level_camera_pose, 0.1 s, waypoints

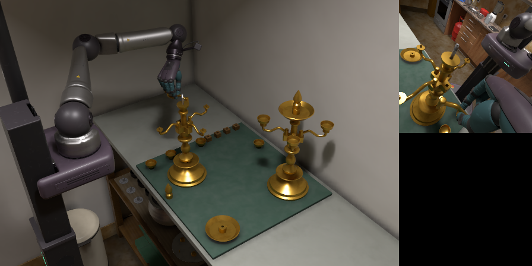R -117 928 1531, 15 99 -8, -47 0 -88, 0, tips 15 36 124, 17 56 125, 7 44 65, -10 43 57, -22 42 52. Base. Camera 1258, -2 59 81, 100 3 0
R471732633515599492453500412000t500500500i500500500m500500500r500500500l500500500 B500500500

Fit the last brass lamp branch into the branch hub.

R461731625510599487427498431000t501508498i501494498l501499501
